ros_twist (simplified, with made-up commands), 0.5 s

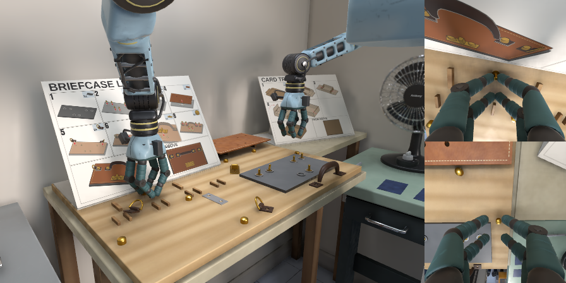R 394 -170 94, 0 0 -100, 0 -100 0, 20, tips 19 -18 131, 19 18 131, -19 18 131, -19 -18 131. L 430 357 37, 0 0 -100, 17 -98 0, 3, tips 18 10 131, 19 -9 131, -19 -7 131, -19 7 131. Base. Camera -135 660 314, 72 -64 -26, -67 -75 -1

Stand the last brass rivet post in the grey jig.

right_twist: {linear: {x: 0.000, y: 0.000, z: 0.000}, angular: {x: 0.00, y: 0.00, z: 0.00}}
right_gripper: {position: 0.020}
right_thumb: {thumb_x: 0.000, thumb_y: 0.000, thumb_z: 0.000}
right_index: {index_x: 0.000, index_y: 0.000, index_z: 0.000}
right_middle: {middle_x: 0.000, middle_y: 0.000, middle_z: 0.000}
right_ring: {ring_x: 0.000, ring_y: 0.000, ring_z: 0.000}
left_twist: {linear: {x: -0.003, y: -0.007, z: 0.015}, angular: {x: 0.00, y: 0.00, z: -0.02}}
left_gripper: {position: 0.000}
left_thumb: {thumb_x: 0.000, thumb_y: -0.002, thumb_z: 0.000}
left_index: {index_x: 0.000, index_y: 0.001, index_z: 0.001}
left_middle: {middle_x: 0.000, middle_y: 0.001, middle_z: 0.000}
left_ring: {ring_x: 0.000, ring_y: -0.001, ring_z: 0.000}
cmd_vel: {linear: {x: 0.000, y: 0.000}, angular: {z: 0.000}}
